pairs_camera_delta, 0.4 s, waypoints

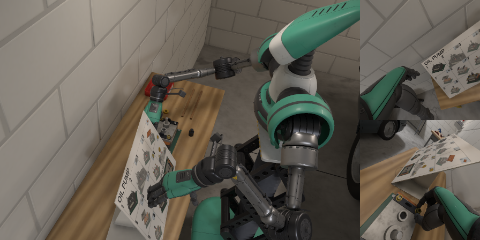R -110 49 1497, -10 73 67, -23 64 -73, 5, tips 13 33 123, 18 61 124, 7 45 63, -9 42 56, -22 42 51. L -16 215 943, -11 74 67, 99 14 0, 96, tips 15 12 123, 21 -106 124, 4 -106 125, -13 -107 122, -28 -104 102. Base. Camera 1132, 11 -74 -67

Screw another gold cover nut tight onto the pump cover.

R: position x=+0 y=-2 z=-1 rotation rx=+4.8 ry=-36.3 rz=-33.0 grip=-5 thumb thumb_x=+2 thumb_y=+5 thumb_z=+0 index index_x=-1 index_y=-5 index_z=+0 middle middle_x=+0 middle_y=-1 middle_z=+7 ring ring_x=+0 ring_y=+0 ring_z=+6 little little_x=+1 little_y=-2 little_z=+6 | L: position x=+0 y=+0 z=+0 | base forward=+0 left=+0 turn_left=+0.0
